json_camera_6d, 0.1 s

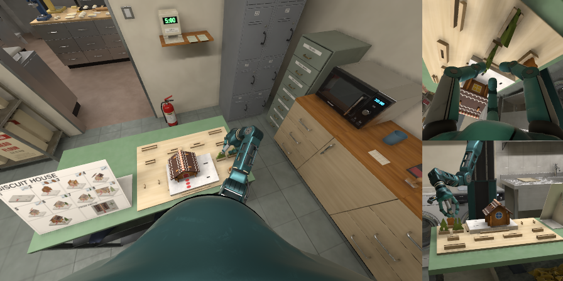R 90 57 826, -34 60 72, 29 80 -53, 30, tips 0 -23 152, 20 12 152, -20 12 152. Base. Camera 820, 0 -59 -81
{"arm": {"position": [0.090, 0.057, 0.826], "rotation": [0.896, -0.028, 0.442, 0.287, 0.797, -0.531], "gripper": 0.030, "thumb": [0.000, -0.023, 0.152], "index": [0.020, 0.012, 0.152], "middle": [-0.020, 0.012, 0.152]}, "base": [0.000, 0.000, 0.000]}

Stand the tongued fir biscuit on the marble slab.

{"arm": {"position": [0.083, 0.067, 0.838], "rotation": [0.896, -0.028, 0.442, 0.287, 0.797, -0.531], "gripper": 0.029, "thumb": [0.000, -0.023, 0.152], "index": [0.020, 0.012, 0.153], "middle": [-0.021, 0.012, 0.152]}, "base": [0.000, 0.000, 0.001]}
